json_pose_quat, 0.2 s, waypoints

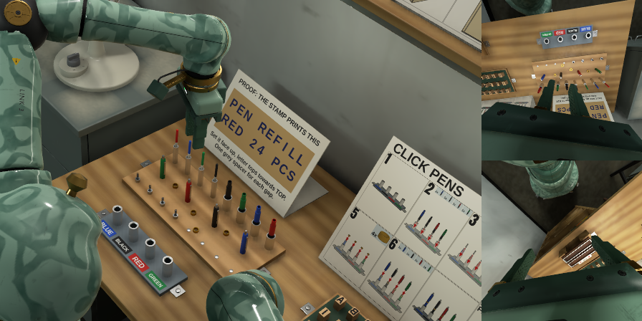R 349 7 244, 0 0 -100, 0 100 0, 110. L 377 494 290, -1 -1 -100, -17 99 0, 28. Base. Camera 166 -478 1159, 22 70 -68, 97 -20 10
{"right": {"position": [0.349, 0.007, 0.244], "rotation": [0.001, 0.000, 1.000, 0.000], "gripper": 0.110}, "left": {"position": [0.377, 0.494, 0.290], "rotation": [0.006, 0.086, -0.996, 0.003], "gripper": 0.028}, "base": [0.000, 0.000, 0.000]}

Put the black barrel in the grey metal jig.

{"right": {"position": [0.349, 0.007, 0.243]}, "left": {"position": [0.415, 0.521, 0.256], "rotation": [0.003, 0.129, -0.992, 0.000]}}
